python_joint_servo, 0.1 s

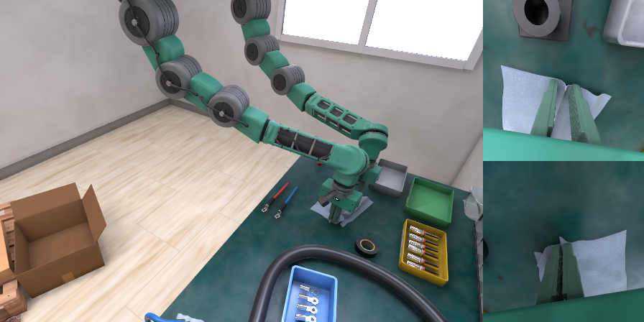R joints -18 26 27 26 151 95 85, 560 -53 766, 0 0 -100, -99 10 0, 3. L joints -12 27 21 34 150 99 66, 575 119 768, 0 0 -100, 100 -10 0, 18. Torso joints 341. Base. Camera 677 -754 1439, -47 67 -57, 81 59 3
right.servo_j([-0.315, 0.461, 0.475, 0.454, 2.642, 1.660, 1.489])
right.gripper.move(0.003)
left.servo_j([-0.202, 0.465, 0.371, 0.600, 2.615, 1.721, 1.149])
left.gripper.move(0.018)
torso.move(0.341)
base.move(0.000, 0.000, 0.000)

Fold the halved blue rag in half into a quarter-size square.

right.servo_j([-0.314, 0.450, 0.477, 0.458, 2.643, 1.659, 1.489])
right.gripper.move(0.004)
left.servo_j([-0.203, 0.451, 0.370, 0.607, 2.619, 1.712, 1.153])
left.gripper.move(0.009)
